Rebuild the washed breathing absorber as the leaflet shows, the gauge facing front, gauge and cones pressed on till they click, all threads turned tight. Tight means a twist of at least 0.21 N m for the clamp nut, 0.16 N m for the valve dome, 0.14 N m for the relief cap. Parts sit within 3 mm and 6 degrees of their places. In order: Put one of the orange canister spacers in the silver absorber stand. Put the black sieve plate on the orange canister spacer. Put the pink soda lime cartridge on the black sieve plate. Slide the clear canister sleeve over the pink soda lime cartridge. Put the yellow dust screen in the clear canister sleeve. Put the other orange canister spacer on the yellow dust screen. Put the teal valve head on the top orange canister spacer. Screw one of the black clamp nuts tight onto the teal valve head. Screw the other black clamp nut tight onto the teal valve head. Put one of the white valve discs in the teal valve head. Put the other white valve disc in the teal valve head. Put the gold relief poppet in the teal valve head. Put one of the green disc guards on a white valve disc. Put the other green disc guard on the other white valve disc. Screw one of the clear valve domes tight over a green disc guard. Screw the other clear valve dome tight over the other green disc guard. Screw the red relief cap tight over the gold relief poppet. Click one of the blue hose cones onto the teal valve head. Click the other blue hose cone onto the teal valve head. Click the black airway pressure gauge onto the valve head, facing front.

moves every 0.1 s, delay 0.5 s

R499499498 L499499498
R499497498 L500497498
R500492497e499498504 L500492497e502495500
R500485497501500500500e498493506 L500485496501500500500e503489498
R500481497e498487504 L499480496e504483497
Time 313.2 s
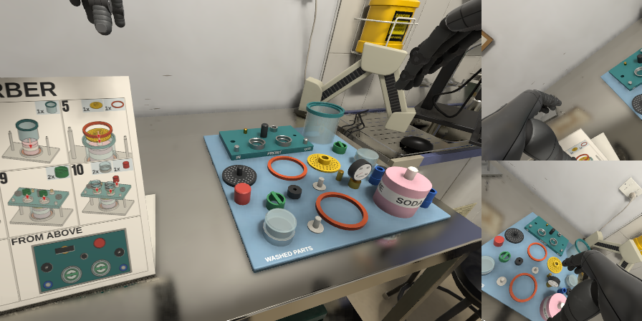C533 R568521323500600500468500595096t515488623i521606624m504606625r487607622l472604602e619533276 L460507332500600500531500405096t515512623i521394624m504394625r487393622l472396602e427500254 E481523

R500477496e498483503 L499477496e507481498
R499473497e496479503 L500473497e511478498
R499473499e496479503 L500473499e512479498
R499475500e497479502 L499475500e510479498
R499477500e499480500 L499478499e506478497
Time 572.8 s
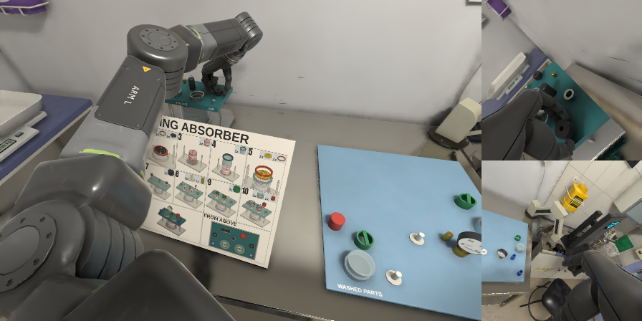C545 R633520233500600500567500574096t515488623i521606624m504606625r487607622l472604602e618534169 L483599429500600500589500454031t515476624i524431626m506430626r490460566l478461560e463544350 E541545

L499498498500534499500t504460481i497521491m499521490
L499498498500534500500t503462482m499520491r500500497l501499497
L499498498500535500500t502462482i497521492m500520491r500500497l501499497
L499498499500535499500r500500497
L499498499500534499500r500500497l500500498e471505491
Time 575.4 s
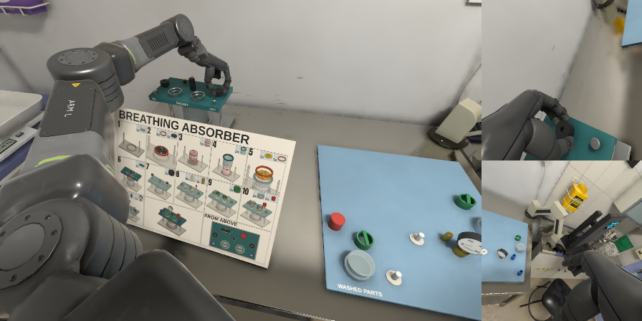C545 R633520233500600500567500574096t515488623i521606624m504606625r487607622l472604602e618534169 L483599429500600500417500444023t517473624i526436625m506434626r490457556l478458551e432551346 E541545

L501499500501457500500t499503500i498496500r500501504l501501503e509496503
L501499500501453500500t499500500r500503505l500501503
L501498500500452500500r500502503l500501504
L501498500500453500500i500501500r500501503
L501499499500453501500r500500502l501500504
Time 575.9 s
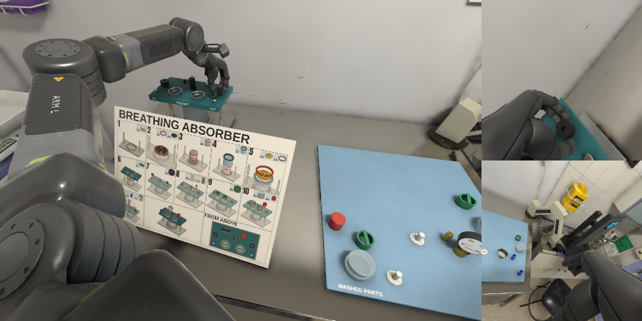C545 R633520233500600500567500574096t515488623i521606624m504606625r487607622l472604602e618534169 L482599429499600499456499410035t517479624i526429626m506428626r490458557l478459552e427546343 E541545

L501499499500453501500l501500502e551497510
L501500499499454500500r500499501
L500500499499459500500r500499501
L500500498500475500500r500499501
L500499498
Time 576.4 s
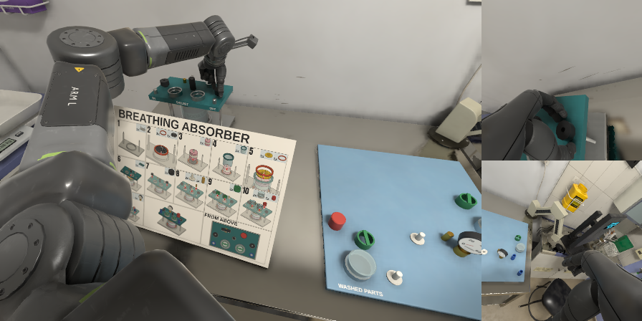C545 R633519233500600500567500574096t515488623i521606624m504606625r487607622l472604602e618534169 L483598429500600500537500407042t515482624i524425626m506425626r490461563l478461558e438543347 E541545

L498499498500499500500
hold
L499499499t500497500i500504500m500504500
L500499499t500495500i500505500m500506500
Li500505500
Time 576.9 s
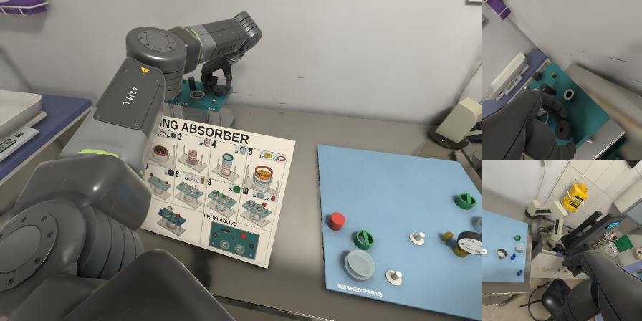C545 R633520233500600500567500574096t515488623i521606624m504606625r487607622l472604602e617534168 L483599429500600500589500455042t515482624i524425626m506425626r490460565l479461560e463545350 E541545

L499499498t500496500i500506500m500506500
L498499498500501500500t500496500i500505500m500506500
Lt500496500i500506500m500506500
L499498499500504500500t500496500i500501500m500506500
L500498499500516500500t500492498i499505499m500505498
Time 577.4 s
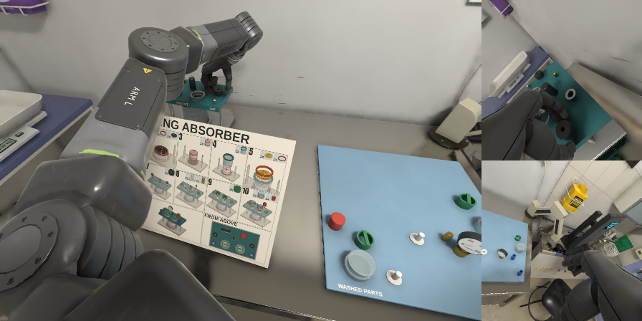C545 R633520233500600500567500574096t515488623i521606624m504606625r487607622l472604602e618534169 L483599429500600500590500456036t515479624i524428626m506428626r490460566l479461560e464545350 E541545

L500499499500529500500t502477493i498512496m499511495r500500498l500500498e462490496
L500499499500535499500t503464485i497520493m499518491r500500497
L499499499500535499500t502470489i498517494m499514493l501500497
L500498499500535500500m500514494r500500497l501499497
L500498499500535500500i498518494r500500497
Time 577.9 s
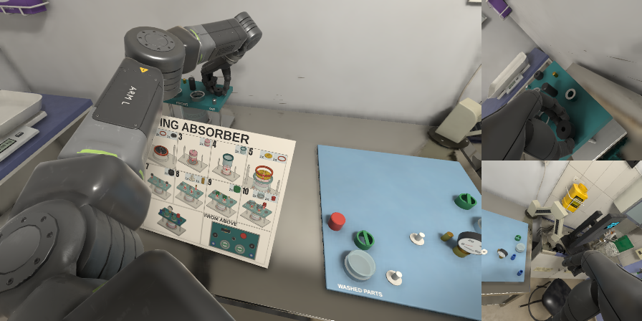C545 R633520233500600500567500574096t515488623i521606624m504606625r487607622l472604602e618534168 L482599428500600500589500454026t516475625i524434626m506435626r490460566l479461560e462544350 E541545

L500498499500535499500t502469487i497519493m500515493l500500498
L500498498500534499500t502465485i497521493m500517492r500500497l500500498e473505491
L500499498500535500500t503463483i497522492m500518491l500500498
L500499498500535500500t503462482i497523491m499519490r500499497l500499498
L501499498500535500500l500499498
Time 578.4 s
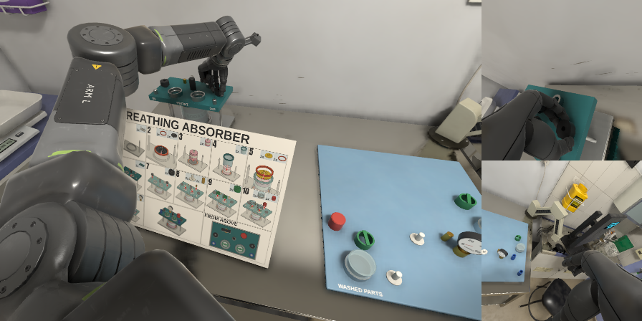C545 R633520233500600500567500574096t515488623i521606624m504606625r487607622l472604602e618534169 L482599428500600500547500412021t516472624i524434626m505437625r490460562l479461557e441542347 E541545

L500499498499535500500t502462482m499520490l500499498
L500498498499535500500i497524491m502518492r499499499
L500498498500535499500
L501499497500536499500e512504506
L501499496499533500500r500499499l500499499
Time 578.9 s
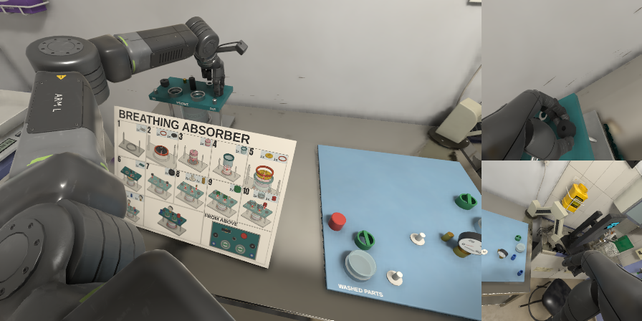C545 R633520233500600500567500574096t515488623i521606624m504606625r487607622l472604602e618534168 L482599428500600500484500401021t517472624i525434626m506436625r491460558l479460553e428546343 E541545

L502498495499520500500
L502499495499508500500
hold
hold
L500498498500500500500
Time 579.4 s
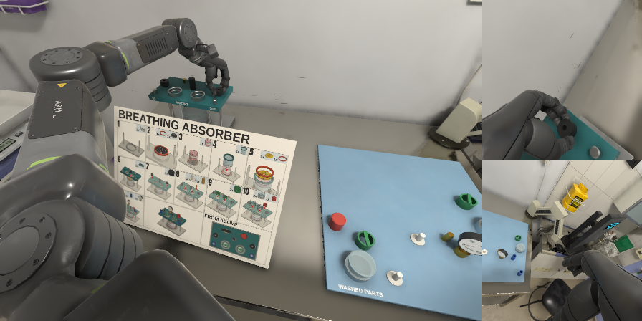C545 R633519233500600500567500574096t515488623i521606624m504606625r487607622l472604602e618534168 L482598429501600501429501430021t518472624i527434626m507437625r490458557l478459552e429549344 E541545

hold
hold
hold
L500498499500500500500
hold
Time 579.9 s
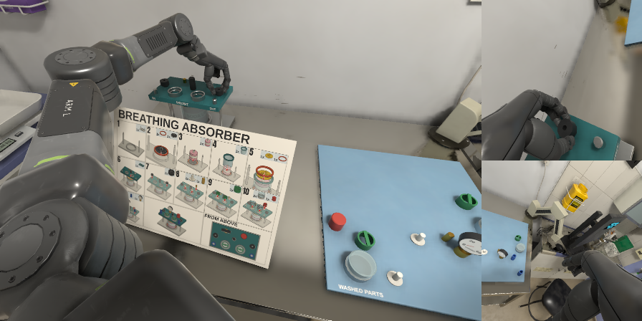C545 R633519232500600500567500574096t515488623i521606624m504606625r487607622l472604602e618534168 L482598429501600501418501443021t518472624i527434626m508437626r490458556l478458551e432550345 E541545

hold
Lt499462482r500499500
Lt499465485i494521492m497516492
L500498497499501500500t499483495i497510497m499508497
L500499496498501501500t501500500i501500500m501500500r500501500
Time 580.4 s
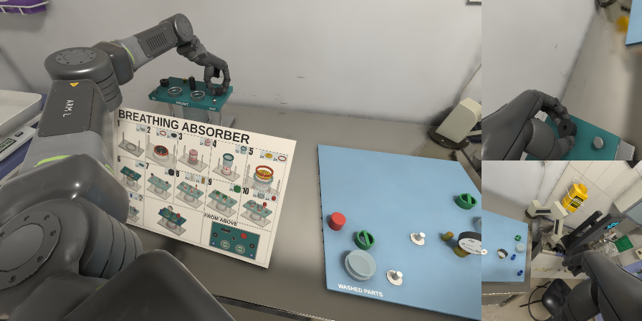C545 R633520233500600500567500574096t515488623i521606624m504606625r487607622l472604602e618534168 L482598429501600502418501443021t518472624i527435626m508437626r490458556l478458551e432550345 E541545

L500499496t501501500i502499500m502499500
L500499496499500500500t501502500i501499500m501499500
L500499496499488500500t500502500i500499500m500498500
L500499496499473501500t500504500i500497500m500497500
L501499496500464501500t499508500i498492499m500489499r500501504l500501504
L501499497501462500500t498506500i497493499m499489498l500501503
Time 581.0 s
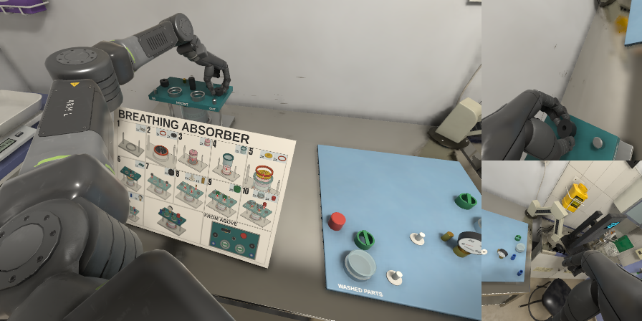C545 R633520233500600500567500574096t515488623i521606624m504606625r487607622l472604602e618534168 L482598429500600501418500443024t518473624i527433626m508436626r490458556l478458551e432550345 E541545

L501499499501461500500t498504500i497496500m498492499r500501507l501502506
L500499500500458500500t498501500m499499500l500500503e508489502
L501499500500455500500r500501504l500500503
L501498500500454500500m500502500r500500502l500500502
L501499499500453500500r500500502e535490511
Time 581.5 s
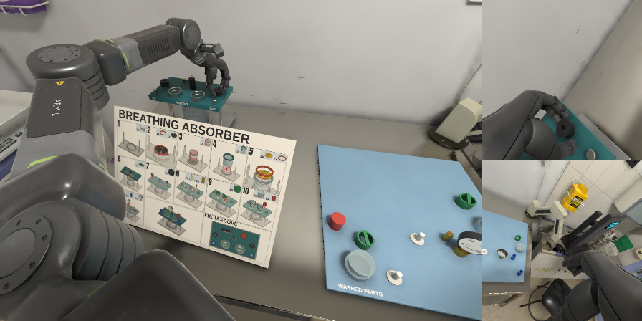C545 R633520233500600500567500574096t515488623i521606624m504606625r487607622l472604602e618534169 L482598428499600499447499415037t518479624i526427625m508428626r490459558l478459553e427548344 E541545

L501499499500453500500
L501498499500453501500m500501500l500500501
L500499499500453501500r500500501e554501509
L500499500500455500500
L501499499500471500500l501501501
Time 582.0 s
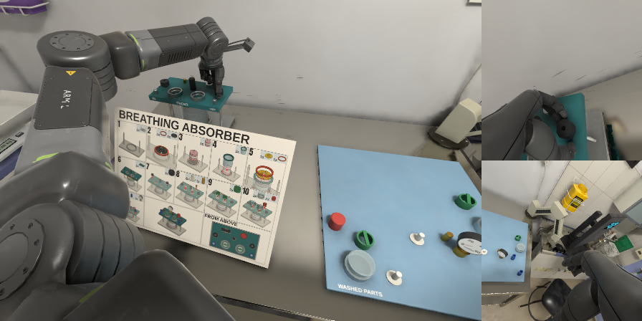C545 R633520233500600500567500574096t515488623i521606624m504606625r487607622l472604602e618534169 L482599428500600499523499403042t516482624i524425626m507424625r490460564l478460558e433544345 E541545

L501500498499489500500
hold
L498499498500500500500
hold
hold
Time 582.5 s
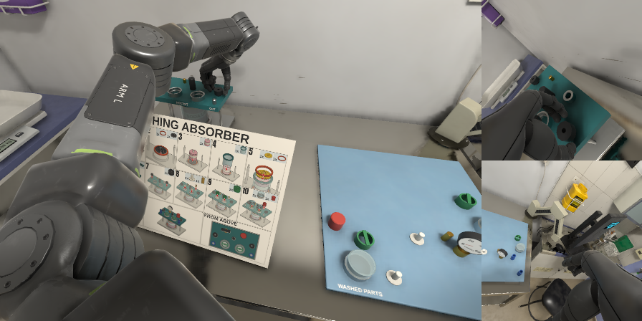C545 R633520233500600500567500574096t515488623i521606624m504606625r487607622l472604602e618534169 L482598429500600500587500451041t515482624i524425626m507425625r490460566l478460559e458543350 E541545

Lt500498500i500504499m500502500
L501499500t500495500i500507499m500504500
L502499500i500506500m500504500
Lt499496500i500504500m500504500
L500499499500501500500t499496500i500504500m500504500
